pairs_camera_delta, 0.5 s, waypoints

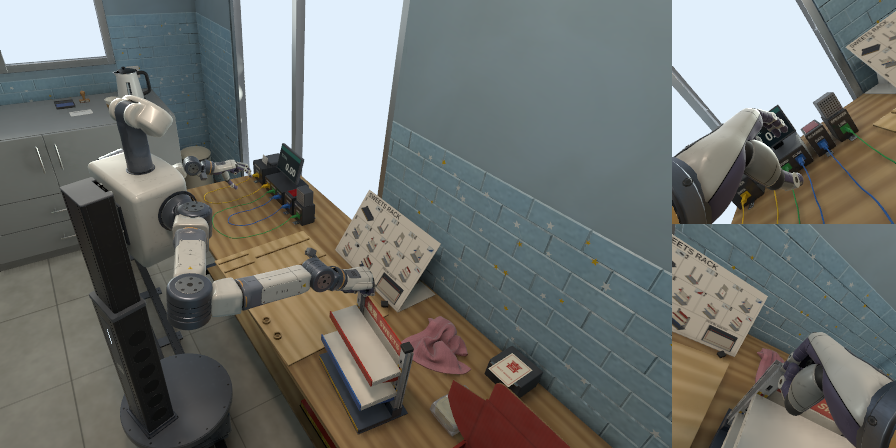R 78 200 1302, 22 65 73, 87 -46 15, 0, tips 21 44 80, 17 48 125, 6 44 74, -10 40 66, -22 38 60. L -419 -195 1967, 53 57 62, -76 65 5, 70, tips 15 -5 125, 24 -89 126, 7 -89 125, -10 -40 66, -22 -39 60. Base. Camera 1176, 6 -82 -57

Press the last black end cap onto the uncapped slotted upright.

R: position x=-1 y=+12 z=+8 rotation rx=-0.1 ry=-0.1 rz=+0.1 thumb thumb_x=+0 thumb_y=+0 thumb_z=+0 index index_x=+0 index_y=+0 index_z=+0 middle middle_x=+0 middle_y=+0 middle_z=+0 ring ring_x=+0 ring_y=+0 ring_z=+0 little little_x=+0 little_y=+0 little_z=+0 | L: position x=+0 y=+0 z=+0 grip=-1 thumb thumb_x=+0 thumb_y=+0 thumb_z=+0 index index_x=+0 index_y=+0 index_z=+0 middle middle_x=+0 middle_y=+0 middle_z=+0 ring ring_x=+0 ring_y=+0 ring_z=+0 little little_x=+0 little_y=+1 little_z=+0 | base forward=+0 left=+0 turn_left=+0.0
